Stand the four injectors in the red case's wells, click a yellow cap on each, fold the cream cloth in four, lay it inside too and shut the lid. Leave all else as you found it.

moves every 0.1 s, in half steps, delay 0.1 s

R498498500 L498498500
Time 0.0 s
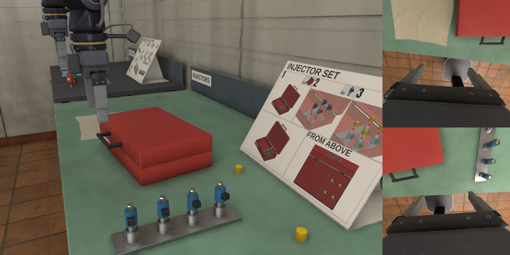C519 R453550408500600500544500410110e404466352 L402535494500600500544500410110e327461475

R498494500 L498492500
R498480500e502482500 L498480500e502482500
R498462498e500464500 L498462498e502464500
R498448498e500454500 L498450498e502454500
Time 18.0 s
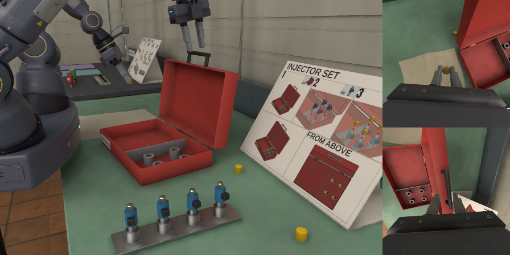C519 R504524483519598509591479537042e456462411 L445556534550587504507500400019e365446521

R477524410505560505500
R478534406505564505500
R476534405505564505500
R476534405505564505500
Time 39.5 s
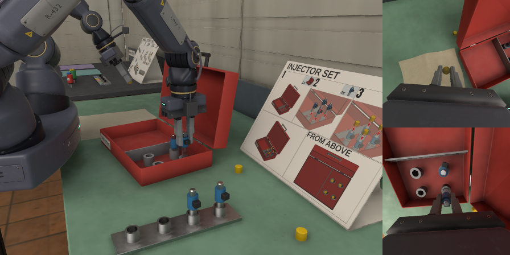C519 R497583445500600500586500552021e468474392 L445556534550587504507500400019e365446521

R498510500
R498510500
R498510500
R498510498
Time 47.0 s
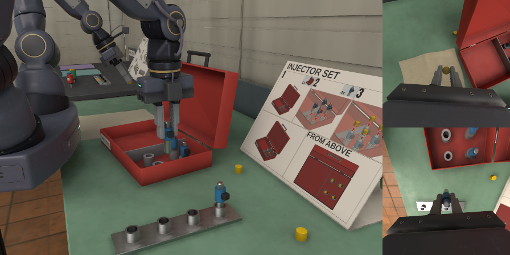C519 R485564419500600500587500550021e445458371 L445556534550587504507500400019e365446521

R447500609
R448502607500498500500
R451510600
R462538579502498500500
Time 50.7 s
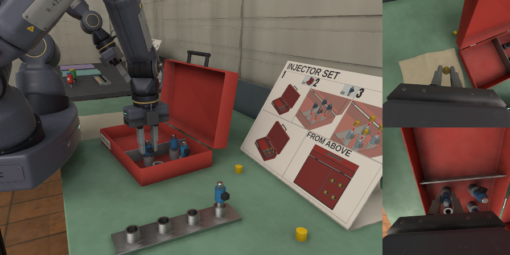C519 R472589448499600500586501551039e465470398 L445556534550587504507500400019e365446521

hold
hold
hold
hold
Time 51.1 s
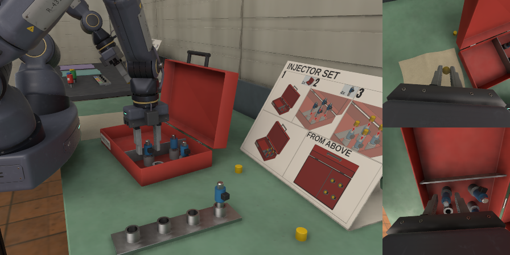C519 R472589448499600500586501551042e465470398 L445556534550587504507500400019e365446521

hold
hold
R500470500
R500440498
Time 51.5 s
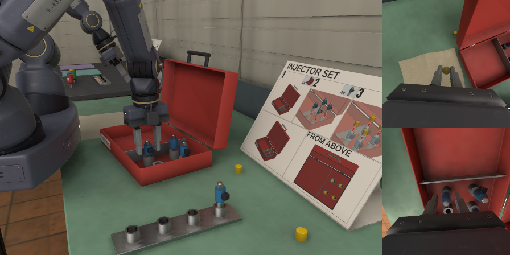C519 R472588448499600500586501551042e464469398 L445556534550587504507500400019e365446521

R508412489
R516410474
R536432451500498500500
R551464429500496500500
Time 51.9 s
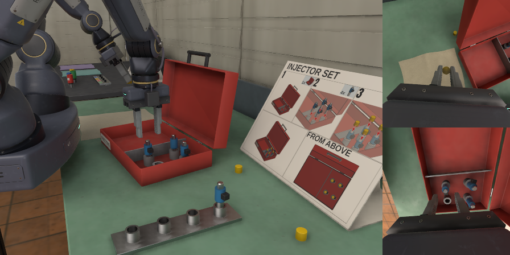C519 R475571443500600500585500552042e456462387 L445556534550587504507500400019e365446521

R561486414500496500500
R564494408500496500500
R564496410500496498500
R564496408500496498500e493512448
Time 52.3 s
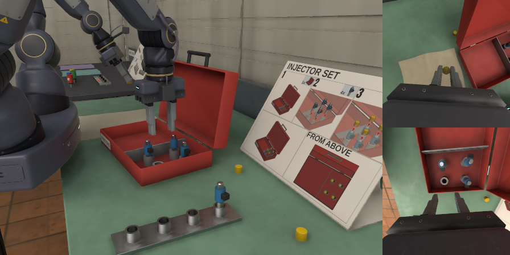C519 R488569425500600500584500555042e453462375 L445556534550587504507500400019e365446521

R564496408500496498500e495516451
R564498410498496500500
R564498410498496500500
R561496414500496500500
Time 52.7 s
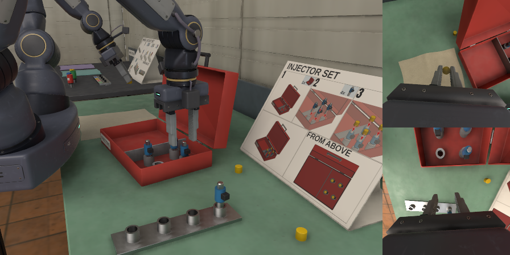C519 R502569407500600500582500557042e452465366 L445556534550587504507500400019e365446521

R562496412500496498500
R561500414
R548516432
R533528454500498500500
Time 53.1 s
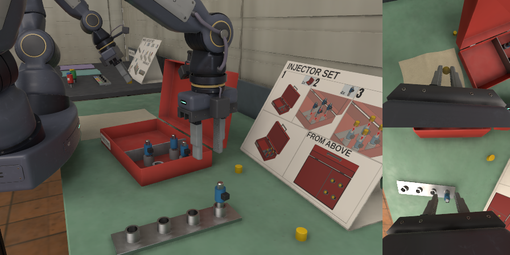C519 R513569391500600500581500558042e454470360 L445556534550587504507500400019e365446521

R515524478
hold
hold
hold
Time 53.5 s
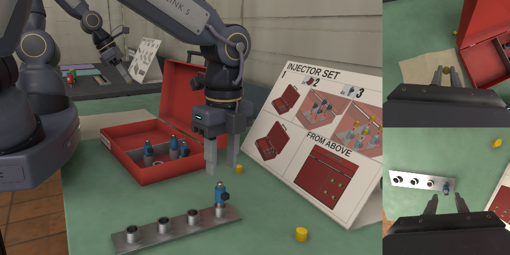C519 R516573387500600501581500559042e455473359 L445556534550587504507500400019e365446521

hold
hold
R498498502
hold
hold
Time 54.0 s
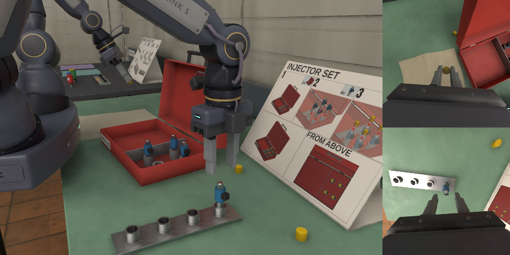C519 R516573388500600500581500559042e455473359 L445556534550587504507500400019e365446521

hold
R498518500
R496538499
R496550499
R496550499
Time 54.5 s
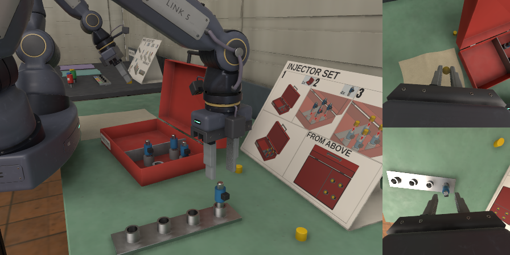C519 R516578387500600500581500559042e458475359 L445556534550587504507500400019e365446521

R496550499
R498544500
R498528502
hold
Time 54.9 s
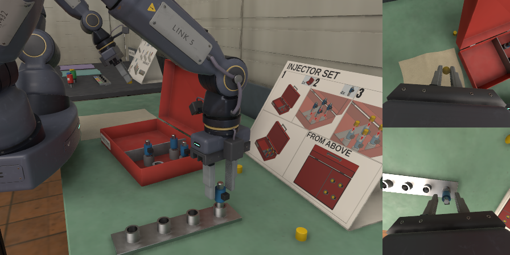C519 R516588387500600500581500559042e462480359 L445556534550587504507500400019e365446521

hold
R498498500498500500471
hold
hold
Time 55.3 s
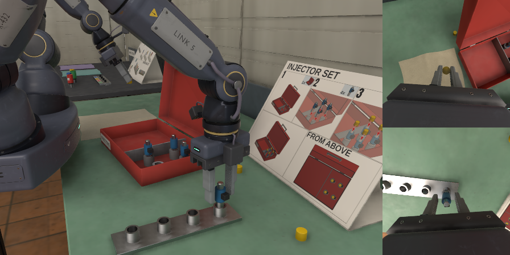C519 R516588387500600500581500559042e462480360 L445556534550587504507500400019e365446521

hold
hold
hold
hold
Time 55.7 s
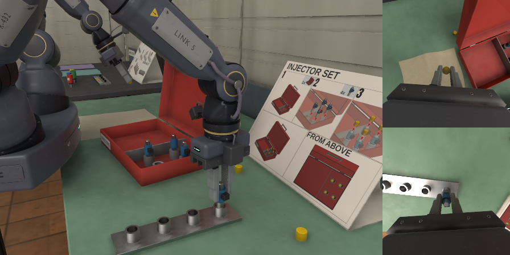C519 R516588387500600499581500559021e462480360 L445556534550587504507500400019e365446521

hold
R498476500
R498452500
R500422500500502498500
R495408505
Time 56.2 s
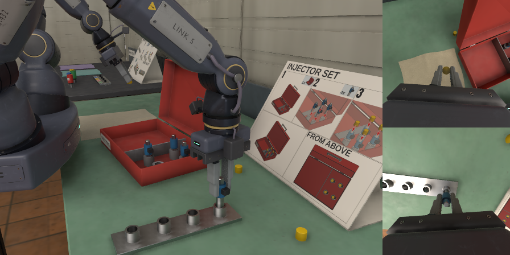C519 R516580387500600500581500559021e458475360 L445556534550587504507500400019e365446521

R480404525500504500500
R460422551500504502500
R443454572500504500500
R433480585502504500500e481472521
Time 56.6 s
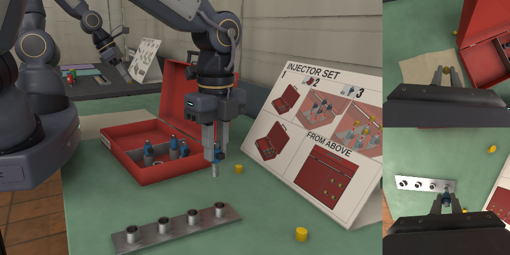C519 R511565394501600500582500557021e450465363 L445556534550587504507500400019e365446521

R426496592502504500500e491480523
R428500592500504500500
R425498596500504500500
R428500592500504500500
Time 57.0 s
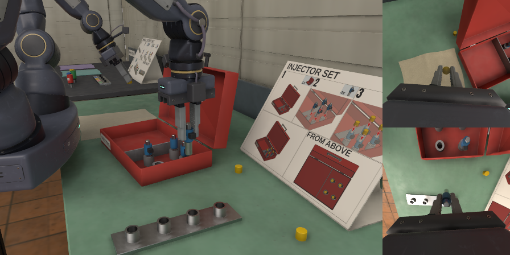C519 R496564413501600500584499555021e449461369 L445556534550587504507500400019e365446521

R425502594502504500500
R430512589502504500500
R448538565
R466566541
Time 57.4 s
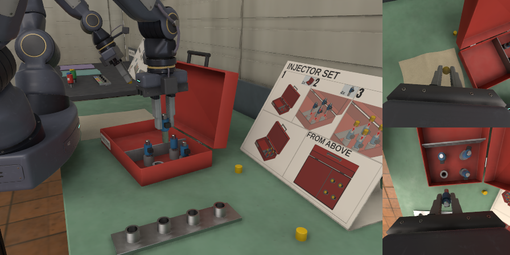C519 R482566431501600500585499552021e452460378 L445556534550587504507500400019e365446521

R483578518
R493572505
R498544500
R498516498500500500500
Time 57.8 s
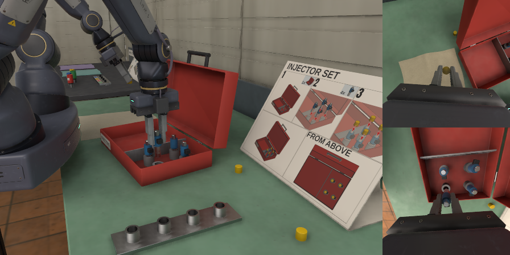C519 R479581435501600500585499552021e460466384 L445556534550587504507500400019e365446521

hold
hold
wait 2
R498498498
hold
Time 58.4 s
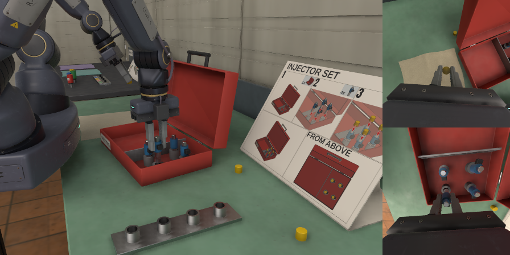C519 R479582435500600500585499552021e460466384 L445556534550587504507500400019e365446521

R498500498
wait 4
R498500500
R498504500
R498508500
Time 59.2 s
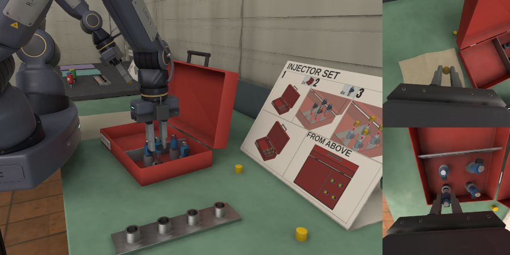C519 R479582435500600500585499552021e461466385 L445556534550587504507500400019e365446521

R498510500
R498510500
R498510498
R498508498
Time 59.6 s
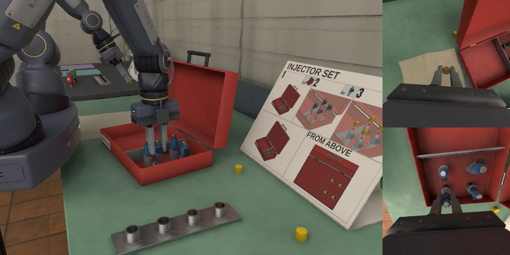C519 R479585435500600500585499552021e462468385 L445556534550587504507500400019e365446521

R498508498
R498510500
R498510500
R498510500
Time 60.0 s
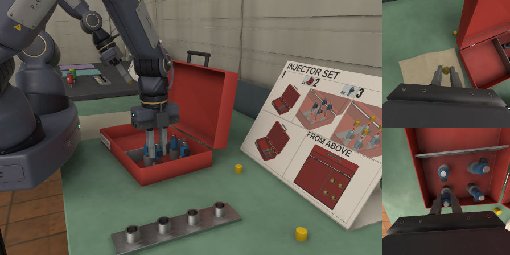C519 R479587435500600500585500552021e463469386 L445556534550587504507500400019e365446521

R498510500
R498510500
R498506500500500500521
R498504498
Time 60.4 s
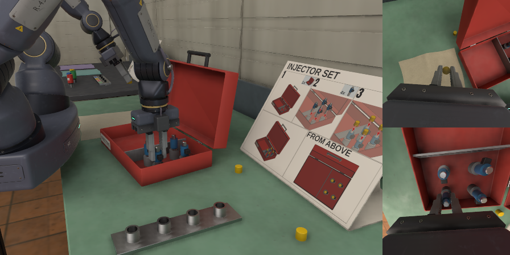C519 R479589435500600500585500552021e464470387 L445556534550587504507500400019e365446521

hold
hold
R498498500
hold
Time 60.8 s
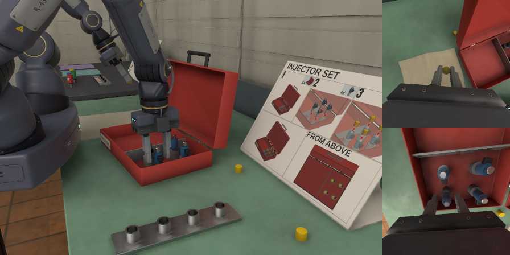C519 R479589435500600500585500552042e464470387 L445556534550587504507500400019e365446521

hold
hold
hold
hold
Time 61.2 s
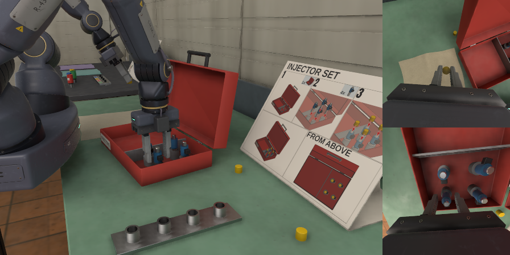C519 R479589435500600500585500552042e464470387 L445556534550587504507500400019e365446521

hold
hold
hold
R498478498 L511502477
R498456498 L525506455
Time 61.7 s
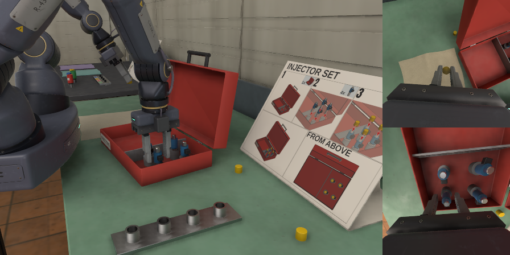C519 R479588435500600500585500552042e464469387 L446556532550587504507500400019e366446521

R498446498 L531508444
R497450493 L526506447
R496450487500502500500 L526506447
R496452485 L525504451
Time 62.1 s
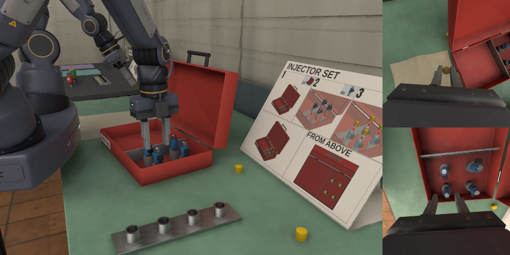C519 R479577434500600500586499552042e457464382 L452558522549587504507500400019e375445522

R494452483500502500500 L527506451
R490456460500508500500 L535508439
R484458429500516500500 L546508420
R478464406500520500500 L554508407
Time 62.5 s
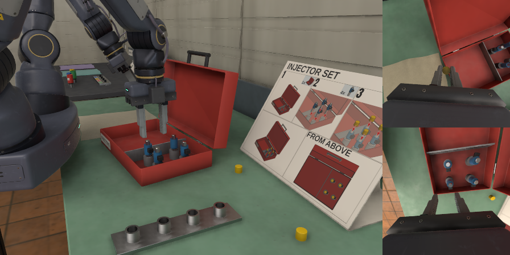C519 R477568426501600500588499547042e447458375 L459560510549587504507500400019e387447529

R475470393500522500500 L557512401
R476474391500522500500 L557512401
R475476393500522502500 L557512401
R475474395500520502500 L555512403
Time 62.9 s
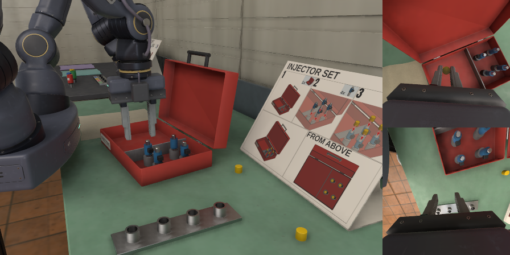C519 R473562404501600501595499532042e428451366 L471562489550587504507500400019e413454531

R475474395498520500500 L555514403
R476476403498520500500 L557512403
R478480414500518500500 L557512401
R486486443500512500500 L557512403
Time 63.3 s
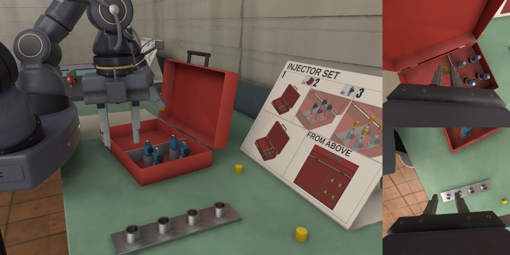C519 R468558384501600500598499519042e412447366 L483565469549587504507500400019e434462521

R494492475 L555514405
L554516407
L551522413e558550436
L538534435
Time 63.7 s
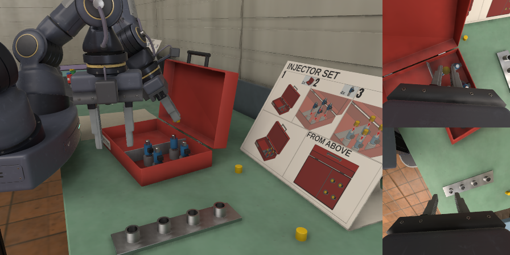C519 R468557381501600500599499517042e410447367 L495569450549587504508501400019e447470507

L519548464
L506538489
L498516498
hold
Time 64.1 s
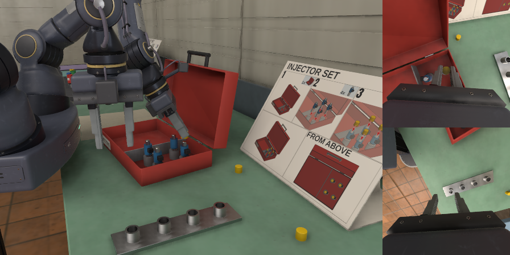C519 R468557381501600500599499517042e410447367 L498576445550587504507500400019e452476502

hold
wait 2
L497500504
R497498504 L497500506
hold
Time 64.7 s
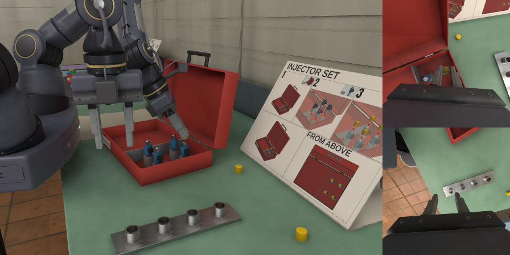C519 R468557381501600500599499517042e410447367 L497576446550587504507500400019e452476502

hold
L498498502
hold
L498500502
L498508500
L496516497
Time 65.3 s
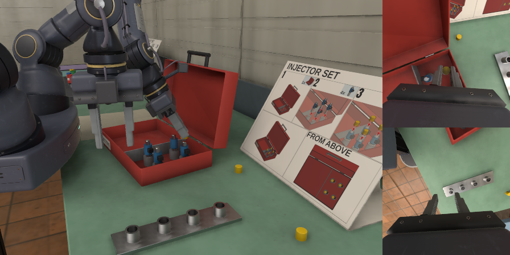C519 R468557381501600500599499517042e410447367 L497577446550587504507500400019e453477502

L496518497
L498518500
L500516502
L500518502
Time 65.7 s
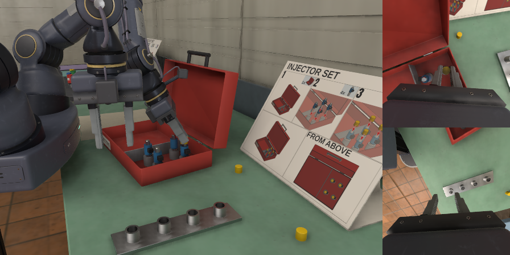C519 R468557381501600500599499517042e410447367 L497581445550587504507500400019e454479501

L500516502
L500518502
hold
hold
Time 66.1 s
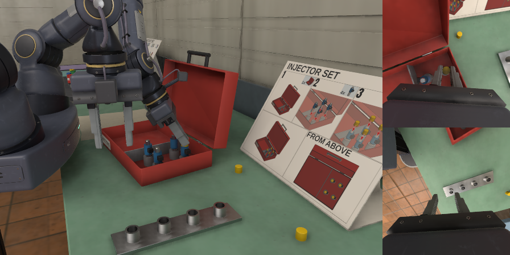C519 R467557381501600500599499517042e410447367 L498582445551586504507500400019e455480500

hold
R531508496500504500500 L498508502
R564516493500506500500 L498500502500500502517
R591522489500508502500 L500498502
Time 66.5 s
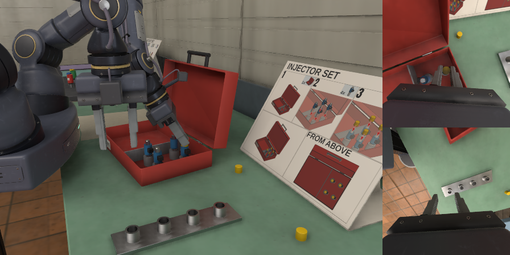C519 R476560380500600500599500514042e416449365 L498582445550586504507500400019e455479500

R599522488500508500500 L496494501
R603524489500510500500 L486470502
R605526487498510498500e592548479 L473442506498500502516
R603524487498510498500 L455430530499500506500
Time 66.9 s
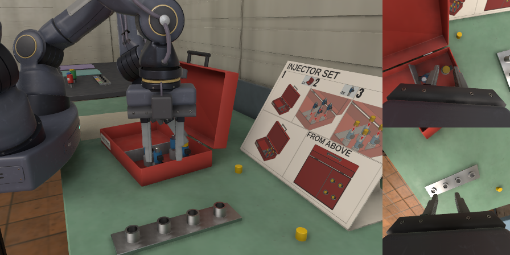C519 R498565377500600500600500508042e435457361 L494574446549587503507500400040e452475502

R603524487500510498500 L443434556499500510500e448446567
R603524489500510500500 L437456582500500514500e441456582
R603526489500510500500 L437474596500500516500e437464586
R603526489498510498500 L438486602499500518500e431468585
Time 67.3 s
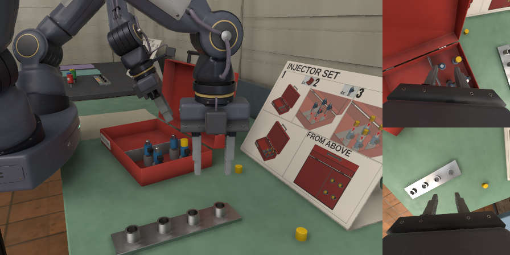C519 R516570375499600500600501501042e452469360 L484567460542591503507500400040e440465517

R603524487498510498500 L438486604499500518500e425470580
R605524487500510498500 L436488606497498518500
R603526489500510498500 L438488604497498518500
R599536488500510498500 L438486604499500520500
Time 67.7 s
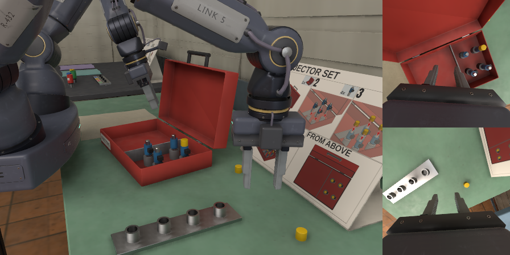C519 R540576372499600500600501493042e467484363 L470564483529596502508499400040e422459532

R590546491498508498500 L438486604499500520500
R562556493498506498500 L438486604499500518500
R531556496 L438486604499500518500
R508538497 L436486602499500518500
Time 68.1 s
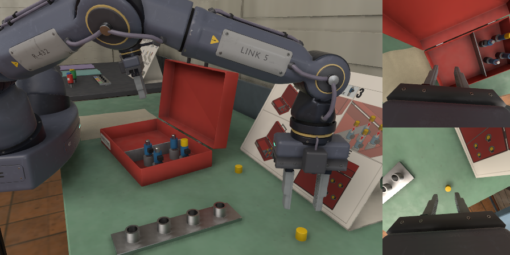C519 R551587370499600500599501489042e477502369 L458561504517599501508499400040e401453538

L436486604499500518500
L438486604499500518500
R498496500500500500500 L441484600499502518500
L444486595499502518500
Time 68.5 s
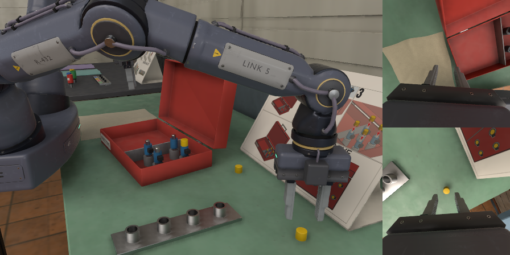C519 R552588370500600500599500490042e478503369 L446558525504600500508499400040e385449533

L450488581500500514500
L468492550501500508500
hold
hold
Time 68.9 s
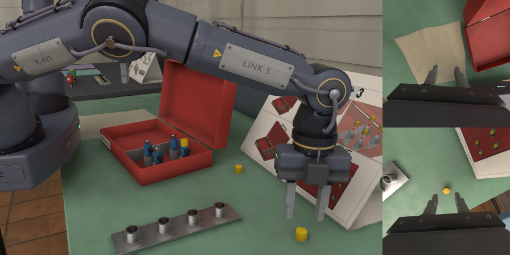C519 R552588370499600500599500490042e478504369 L441557534499600499508499400040e382447529

L498500500
hold
hold
L498500498
hold
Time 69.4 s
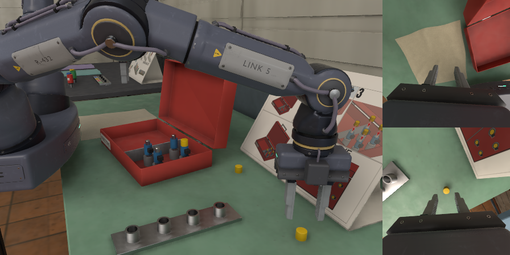C519 R552588370500600500599500490042e478504369 L441557534499600500508500400040e382447529

hold
hold
R498520502
R499540504
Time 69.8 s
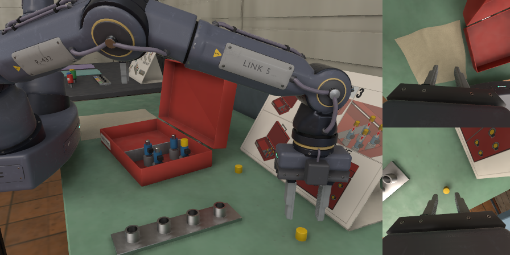C519 R552591370499600500599501490042e478504369 L441557533499600500508500400040e382447529

R498552502
R498546502500500498500
R498528500
hold
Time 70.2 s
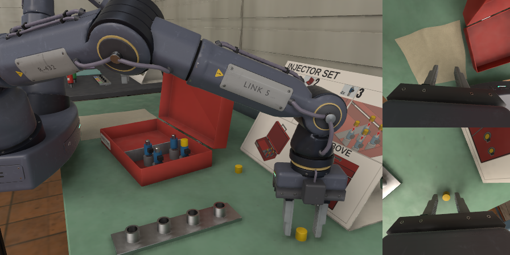C519 R552599371500600500599500490042e479509369 L441557533499600500508500400040e382447529

hold
R498498500500500500468
hold
hold
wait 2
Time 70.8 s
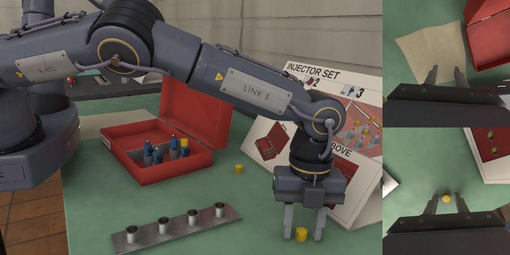C519 R552599371500600500599500490028e479510369 L441557533499600500508500400040e382447529

hold
hold
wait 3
R498466500
R498434502
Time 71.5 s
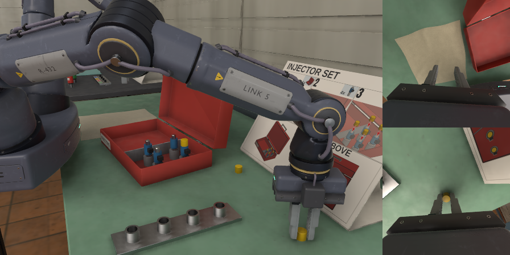C519 R552597371500600500599500490019e479508369 L441557533499600500508500400040e382447529

R493404509
R480400523
R465410545
R450438567
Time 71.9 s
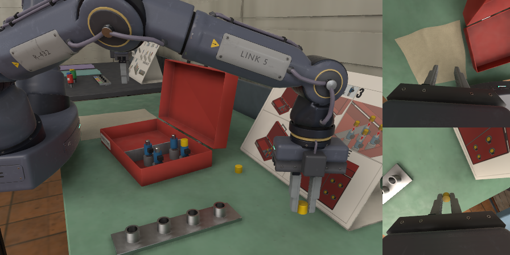C519 R550580374500600500599500490019e474494369 L441557533499600500508500400040e382447529

R437462586
R432482591
R430492593
R429494595e479460519
